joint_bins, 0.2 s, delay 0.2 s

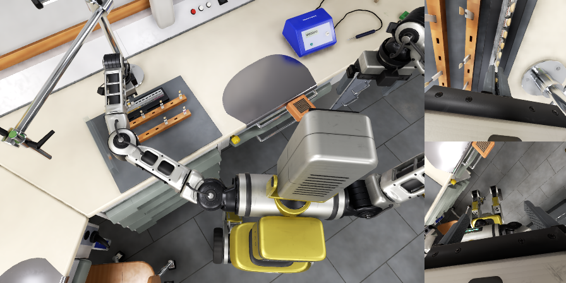R joints 169 28 -124 80 -27 115 -134, 295 -172 427, 0 0 -100, 0 -100 0, 110. L joints 109 67 -104 57 -86 97 -66, 458 559 98, 0 0 -100, 83 56 0, 4. Torso joints 354. Base. Camera -135 212 1033, 40 1 -92, 3 -100 0

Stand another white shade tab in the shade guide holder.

128 128 128 128 128 128 128 255 126 128 128 128 128 126 128 0 128 128 128 128
